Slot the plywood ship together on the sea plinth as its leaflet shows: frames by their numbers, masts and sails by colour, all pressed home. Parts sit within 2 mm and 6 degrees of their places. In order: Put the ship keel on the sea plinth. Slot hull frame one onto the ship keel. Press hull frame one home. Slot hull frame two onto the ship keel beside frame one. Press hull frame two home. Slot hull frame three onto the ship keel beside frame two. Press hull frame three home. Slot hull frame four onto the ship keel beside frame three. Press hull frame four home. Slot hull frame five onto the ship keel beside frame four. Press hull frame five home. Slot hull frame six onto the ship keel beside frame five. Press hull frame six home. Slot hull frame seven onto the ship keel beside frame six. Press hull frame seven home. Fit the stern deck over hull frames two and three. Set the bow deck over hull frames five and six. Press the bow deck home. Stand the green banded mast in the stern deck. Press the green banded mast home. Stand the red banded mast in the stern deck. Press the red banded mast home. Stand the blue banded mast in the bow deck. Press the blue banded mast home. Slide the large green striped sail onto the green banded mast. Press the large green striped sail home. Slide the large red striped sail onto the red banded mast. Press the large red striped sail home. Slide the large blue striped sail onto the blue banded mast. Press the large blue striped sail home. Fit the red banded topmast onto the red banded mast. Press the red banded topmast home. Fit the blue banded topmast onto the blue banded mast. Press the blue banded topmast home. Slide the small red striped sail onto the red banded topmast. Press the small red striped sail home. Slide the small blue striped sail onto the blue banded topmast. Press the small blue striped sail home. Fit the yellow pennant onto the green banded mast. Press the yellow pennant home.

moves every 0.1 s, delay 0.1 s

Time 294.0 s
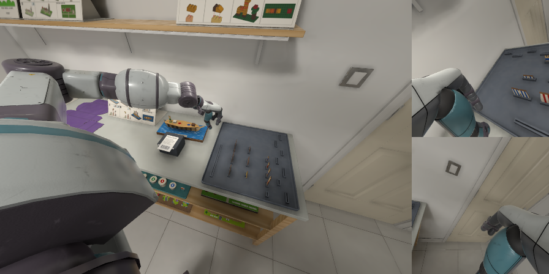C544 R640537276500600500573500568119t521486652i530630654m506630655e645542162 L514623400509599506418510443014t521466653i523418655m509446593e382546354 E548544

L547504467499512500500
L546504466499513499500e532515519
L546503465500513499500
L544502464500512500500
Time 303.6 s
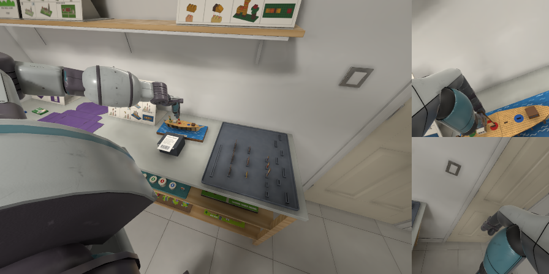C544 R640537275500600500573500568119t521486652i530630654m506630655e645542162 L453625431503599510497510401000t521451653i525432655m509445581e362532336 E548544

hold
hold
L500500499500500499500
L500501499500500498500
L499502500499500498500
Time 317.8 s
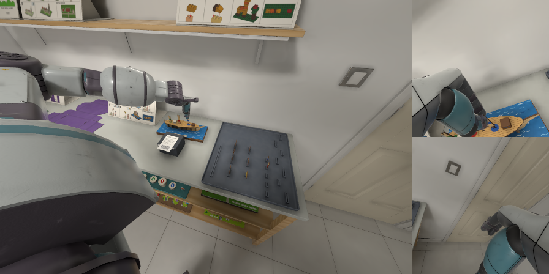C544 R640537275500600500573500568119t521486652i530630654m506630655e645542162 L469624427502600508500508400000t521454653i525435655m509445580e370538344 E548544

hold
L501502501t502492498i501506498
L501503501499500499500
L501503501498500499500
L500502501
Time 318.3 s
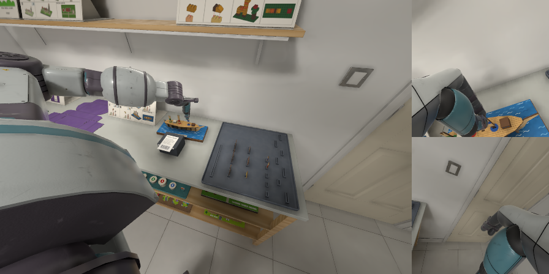C544 R640537275500600500573500568119t521486652i530630654m506630655e645542162 L469625427503600507500507400000t522455654i525437655m509445580e370538344 E548544

L500502501
L500502501
L500502501
L500503500
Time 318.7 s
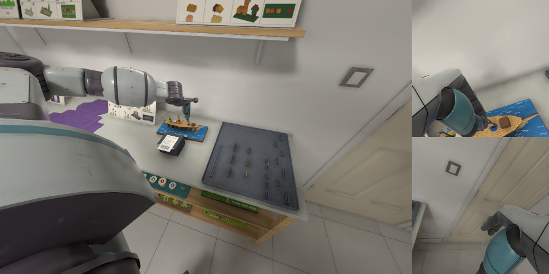C544 R640537275500600500573500568119t521486652i530630654m506630655e645542162 L469625428503600507500507400000t522455654i525437655m509445580e371538345 E548544

L500505499
L500507499
L500507500
hold
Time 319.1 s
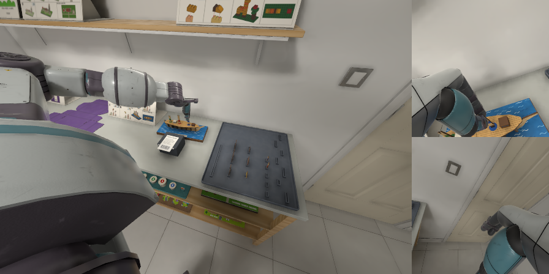C544 R640538276500600500573500568119t521486652i530630654m506630655e645542162 L469627428503600507500507400000t521455654i525437655m509445580e371538345 E548544

hold
hold
L500500500
L500499500
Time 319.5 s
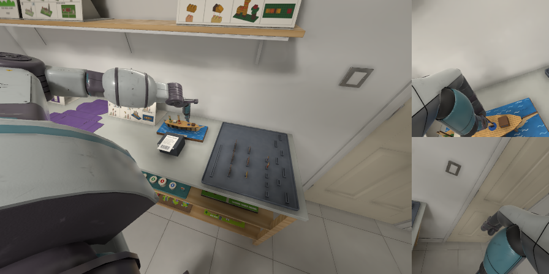C544 R640537275500600500573500568119t521486652i530630654m506630655e645542162 L469627428503600507500507400000t521455654i525437655m509445580e371538345 E548544

hold
hold
hold
L500499500499500500500
L501499501498501500500
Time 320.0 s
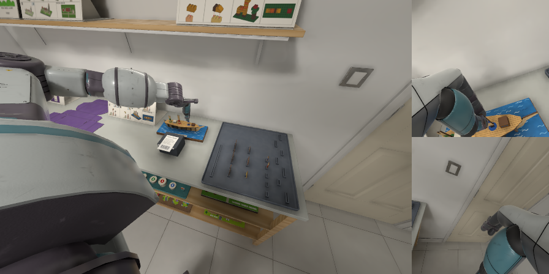C544 R640537275500600500573500568119t521486652i530630654m506630655e645542162 L469627428503600506500506400000t521455654i525437655m509445580e371538345 E548544

L501500501498501500500
L500501501498500500500
L499501501
L499501501
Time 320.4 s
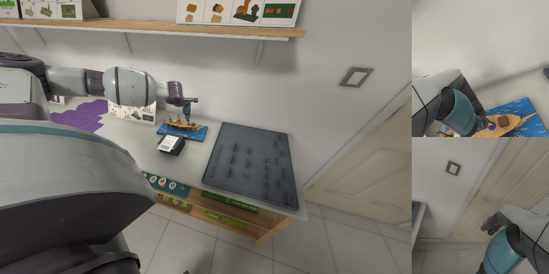C544 R640537275500600500573500568119t521486652i530630654m506630655e645542162 L469627428503600504499504400000t521455654i525437655m509445580e371538345 E548544

L500502501
L500503501
L500505500
L500506499
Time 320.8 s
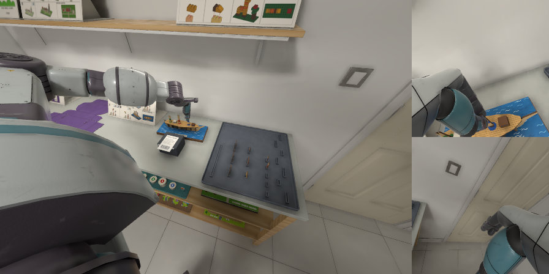C544 R640537275500600500573500568119t521486652i530630654m506630655e645542162 L469628428503600503500503400000t521455654i525437655m509445580e371539345 E548544

hold
L500502500
hold
hold
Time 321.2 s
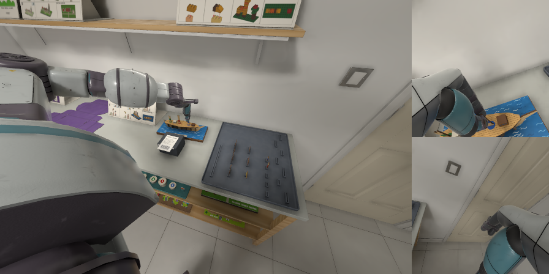C544 R640537275500600500573500568119t521486652i530630654m506630655e645542162 L469629428503600504500504400000t521455654i525437655m509445580e372539346 E548544

Lt502493498i500503499
Lt501498500i500501500
L500500500t500501500i500499500
hold
Li500498501
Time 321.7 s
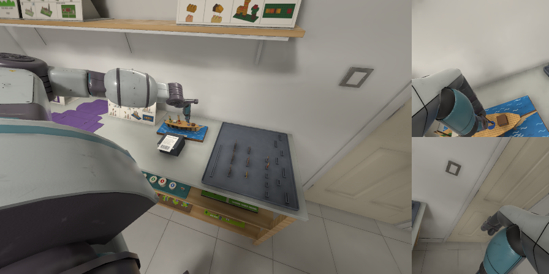C544 R640537275500600500573500568119t521486652i530630654m506630655e645542162 L469629428503600503500504400000t521457654i525438654m509445580e371539346 E548544

Lt500500499
Lt501501500i499494502
Lt501505499i498489501m500501504
Lt501508499i498484500m500500507
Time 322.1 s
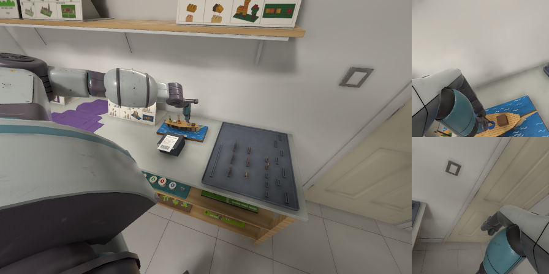C544 R640537275500600500573500568119t521486652i530630654m506630655e645542162 L469629428503600504500504400000t521459654i525434655m509445581e372539346 E548544

Lt500508500m500500507
Lt500504500i499494499m500500503
Lt499500500i500499500m500500503
Lt500498500m500500503
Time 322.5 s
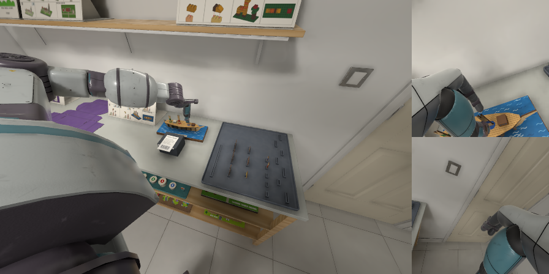C544 R640537275500600500573500568119t521486652i530630654m506630655e645542162 L469629428503600504500504400012t521466653i523421655m509445588e372539346 E548544

Lt500497500
L500498500m500500503
L500491500
L500483500t500499500
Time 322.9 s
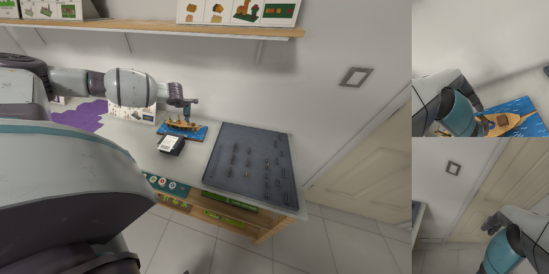C544 R640537275500600500573500568119t521486652i530630654m506630655e645542162 L469628428503600504500504400010t521463653i524421655m509445592e371538345 E548544

L499479498501503500500
L499481496502507500500
L498489492503512500500
L497496489504515500500
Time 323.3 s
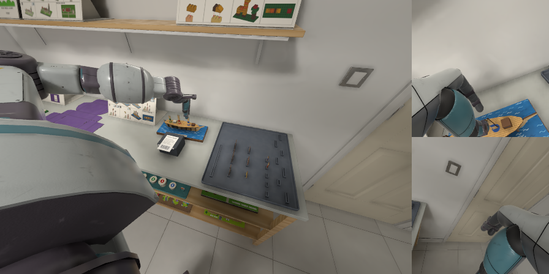C544 R640537275500600500573500568119t521486652i530630654m506630655e645542162 L469620427503600506490506401009t522463653i524421655m509445592e368535342 E548544

L496500489505516500500e487491485
L497501490504514499500e488493486
L498503493503510499500
L499506495502506499500
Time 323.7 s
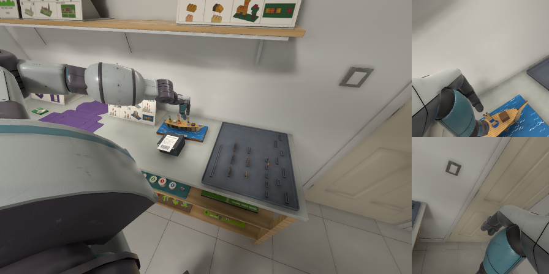C544 R640537275500600500573500568119t521486652i530630654m506630655e645542162 L468621423504599511471512405009t522463653i524421655m509445592e363532337 E548544

L500509498
L500511500
L500512500
L500511500
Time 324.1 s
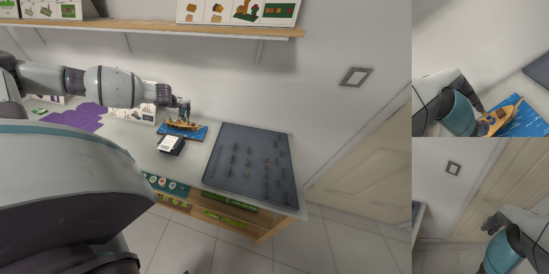C544 R640537275500600500573500568119t521486652i530630654m506630655e645542162 L468624423505599513469514406009t522463653i524422655m509445592e363532337 E548544

L499511499
hold
L499510500498500501500
hold
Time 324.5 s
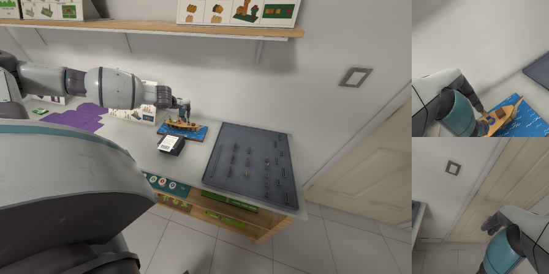C544 R640537276500600500573500568119t521486652i530630654m506630655e645542162 L468624423506599514469515406009t522463653i524422655m509445592e364532337 E548544

hold
L499500500t500502500i499497500
L500491499498501501500t500504500i499494500
L507480493499503501500i499495500
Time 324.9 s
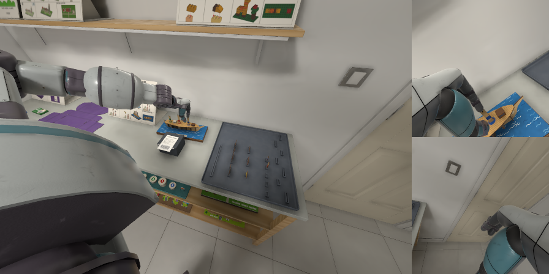C544 R640537275500600500573500568119t521486652i530630654m506630655e645542162 L468623422505599512469513406012t521464653i523419655m509445592e363531336 E548544

L514473484499507500500i500498500
L520480477500512500500
L523492474500517501500i500501500
L527503470499520501500e501503502
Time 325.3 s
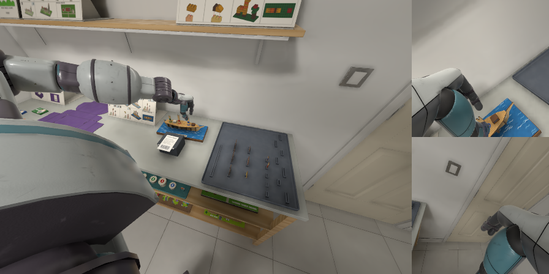C544 R640537275500600500573500568119t521486652i530630654m506630655e645542162 L475615414506599512454513412015t521466653i523417655m509445592e362529335 E548544

L529508467499521500500
L532510465499521500500
L533511462499520500500
L535510461499520500500
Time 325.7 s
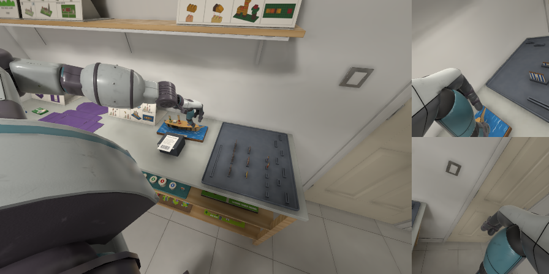C544 R640537276500600500573500568119t521486652i530630654m506630655e645542162 L488619400508599509431512429015t521466653i523417655m509445592e364531337 E548544

L535510461499520500500
L535511461499521500500
L534511462499521500500
L534512462499520500500
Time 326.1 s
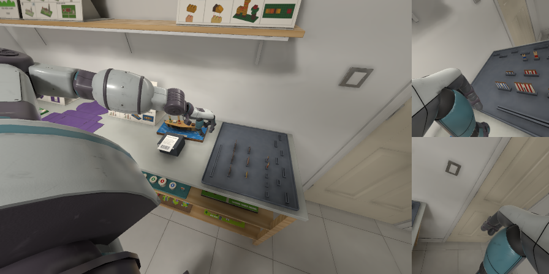C544 R640538276500600500573500568119t521486652i530630654m506630655e645542162 L503624384509599506413511452015t521466653i523417655m509445592e370536344 E548544

L534511462499520500500
L534511461498520500500
L534511462498520500500
L532511465499520500500
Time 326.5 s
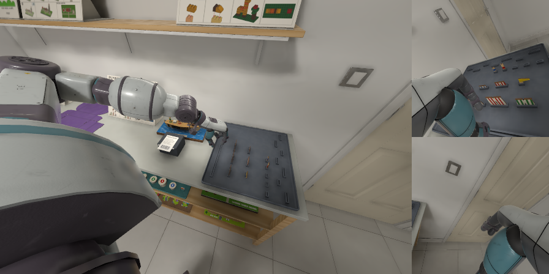C544 R640538276500600500573500568119t521486652i530630654m506630655e645542162 L517628368509600502403510479015t521466653i523417655m509445592e378544352 E548544

L528510469499520500500
L524510473499517500500
L520511477499513500500e522516513
L515513483499508500500
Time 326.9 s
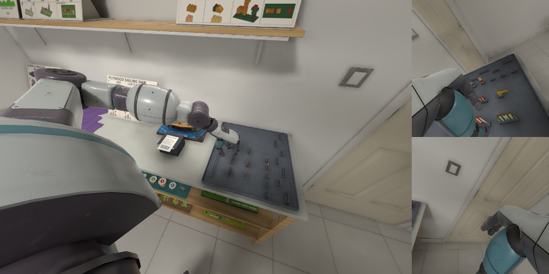C544 R640537275500600500573500568119t521486652i530630654m506630655e645542162 L528633356509600499400509503015t521466653i523417655m509445592e387553358 E548544

L510513490499504500500
L505509495
L501503498
hold
